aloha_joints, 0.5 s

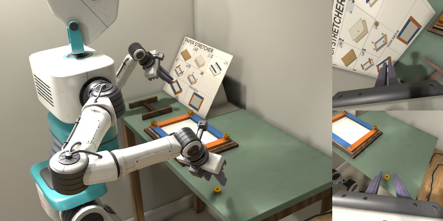R joints 98 137 -104 132 -82 56 -31, 276 -456 61, 55 21 -81, 35 -94 0, 42. L joints 33 8 -16 117 -1 -106 -38, 576 214 122, 68 10 -72, -55 -57 -61, 6. Torso joints 337. Base. Camera -365 -1206 771, 49 76 -43, 82 -56 -7
[0.579, 0.146, -0.284, 2.041, -0.013, -1.858, -0.655, 0.05, 1.707, 2.399, -1.814, 2.300, -1.436, 0.969, -0.545, 0.33, 0.337, 0.000, 0.000, 0.000]

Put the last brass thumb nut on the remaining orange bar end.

[0.579, 0.146, -0.284, 2.040, -0.014, -1.858, -0.655, 0.06, 1.704, 2.379, -1.876, 2.291, -1.478, 0.916, -0.540, 0.33, 0.337, 0.000, 0.000, 0.000]
